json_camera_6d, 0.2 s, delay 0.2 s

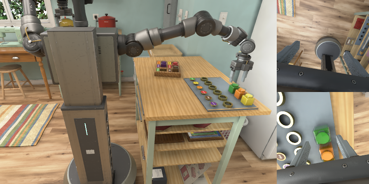R 605 -74 1061, -1 87 49, 100 -4 8, 66. L -549 -506 1322, -1 87 49, 100 -2 5, 110. Base. Camera 1390, 1 -87 -49
{"right": {"position": [0.605, -0.074, 1.061], "rotation": [-0.091, -0.486, 0.869, 0.996, -0.040, 0.083], "gripper": 0.066}, "left": {"position": [-0.549, -0.506, 1.322], "rotation": [-0.055, -0.488, 0.871, 0.998, -0.022, 0.051], "gripper": 0.110}, "base": [0.000, 0.000, 0.000]}

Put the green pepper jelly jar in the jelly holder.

{"right": {"position": [0.604, -0.033, 1.083], "rotation": [-0.078, -0.486, 0.871, 0.997, -0.036, 0.070], "gripper": 0.066}, "left": {"position": [-0.549, -0.506, 1.322], "rotation": [-0.055, -0.488, 0.871, 0.998, -0.022, 0.051], "gripper": 0.110}, "base": [0.000, 0.000, 0.000]}
